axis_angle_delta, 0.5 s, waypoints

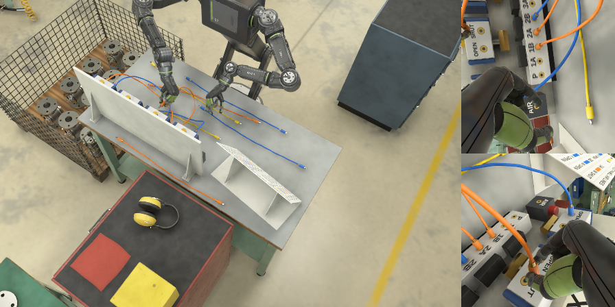R 622 10 1048, 66 -18 -73, -3 96 -26, 3, tips 15 34 124, 16 59 125, 7 45 62, -10 43 56, -22 42 51. L 463 196 936, 53 52 -67, -70 71 0, 18, tips 15 -24 125, 15 -70 125, 7 -43 74, -10 -40 66, -21 -39 59. Base. Camera 1391 815 2550, -42 -23 -88, -54 84 3

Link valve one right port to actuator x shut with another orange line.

right position: 0.9 -0.8 -2.6; rotation: 0.00 -0.17 0.99 7.0; gripper: 0.0; thumb: 0.2 1.0 -0.3; index: 0.1 -0.9 -0.3; middle: 0.0 0.0 0.0; ring: 0.0 0.0 0.0; little: 0.0 0.0 0.0
left position: 0.0 0.0 0.0; rotation: 0.98 0.18 -0.06 0.1; thumb: 0.1 0.0 0.0; index: 0.0 0.0 0.0; middle: 0.0 0.0 0.0; ring: 0.0 0.0 0.0; little: 0.1 0.0 -0.1
base: 0.0 0.0 0.0
